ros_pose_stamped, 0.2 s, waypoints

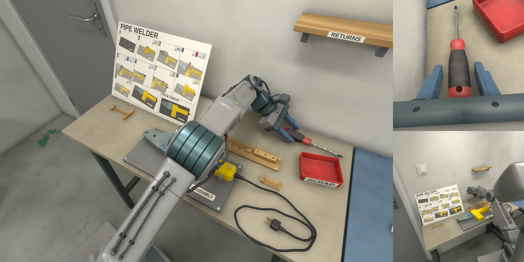R 761 -105 13, 24 -75 -62, -97 -14 -20, 47. Camera 192 -193 567, 49 46 -74, 67 -74 -3
pose: {position: {x: 0.7612, y: -0.1051, z: 0.0131}, orientation: {x: 0.651, y: -0.622, z: 0.381, w: 0.210}}
gripper: {position: 0.0467}

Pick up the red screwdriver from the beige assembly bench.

pose: {position: {x: 0.7609, y: -0.1035, z: 0.0191}, orientation: {x: 0.651, y: -0.622, z: 0.381, w: 0.210}}
